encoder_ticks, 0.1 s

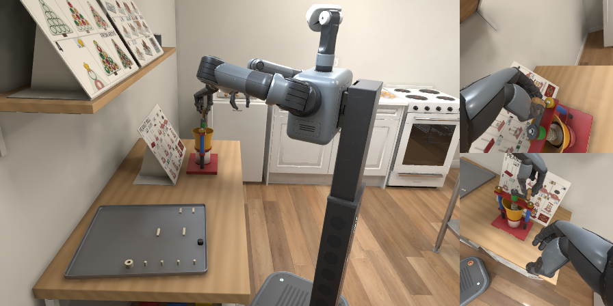R joints 27 74 -17 116 92 -77 14, 514 -256 273, -32 13 -94, 83 51 -21, 40, tips 17 18 124, 26 75 125, 6 75 124, -15 75 121. L joints 98 38 -96 99 58 -60 86, 627 -65 273, 4 0 -100, -99 16 -4, 11, tips 16 -30 123, 24 -57 124, 6 -58 125, -14 -43 56. Torso joints 799. Base. Camera -257 1271 739, 44 -81 -40, -87 -49 3
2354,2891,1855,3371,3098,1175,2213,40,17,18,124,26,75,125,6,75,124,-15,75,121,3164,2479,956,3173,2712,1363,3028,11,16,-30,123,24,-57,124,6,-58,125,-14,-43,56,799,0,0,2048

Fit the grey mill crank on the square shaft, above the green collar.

2353,2891,1855,3372,3098,1175,2213,40,17,18,124,26,75,125,6,74,124,-15,76,121,3159,2480,955,3173,2708,1369,3025,0,19,-47,118,23,-48,121,6,-49,121,-13,-43,56,799,0,0,2048
